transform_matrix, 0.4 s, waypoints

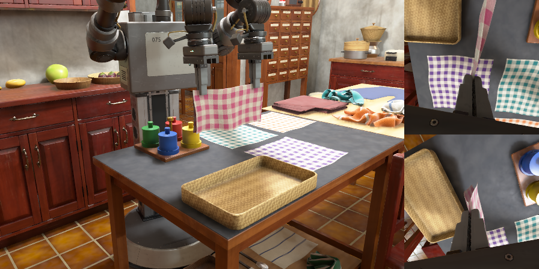R 609 -102 247, 7 1 -100, -99 -9 -7, 2. L 590 87 248, 7 1 -100, -99 -8 -7, 2. Base. Camera 1455 -517 418, -86 42 -30, 44 90 -1
right matrix: 0.089 -0.994 0.065 0.609 -0.996 -0.088 0.015 -0.102 -0.009 -0.066 -0.998 0.247; gripper: 0.002
left matrix: 0.081 -0.995 0.065 0.590 -0.997 -0.080 0.012 0.087 -0.006 -0.066 -0.998 0.248; gripper: 0.002
base: 0.000 0.000 0.000

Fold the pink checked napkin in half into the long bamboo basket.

right matrix: 0.137 -0.973 0.185 0.669 -0.991 -0.133 0.035 -0.117 -0.010 -0.188 -0.982 0.235; gripper: 0.004
left matrix: 0.130 -0.976 0.177 0.641 -0.991 -0.126 0.035 0.071 -0.012 -0.180 -0.984 0.236; gripper: 0.003
